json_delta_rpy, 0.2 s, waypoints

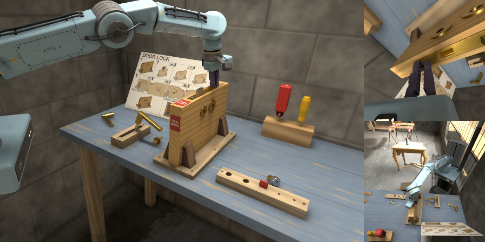R 800 71 240, 16 1 -99, -96 -23 -16, 7. Base. Camera 353 -684 486, 36 83 -42, 92 -38 5

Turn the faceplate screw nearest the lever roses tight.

{"arm": {"position": {"x": 1.4, "y": 2.7, "z": 0.0}, "rotation": {"roll": 4.4, "pitch": 1.3, "yaw": -24.5}, "grip": 0.00}}
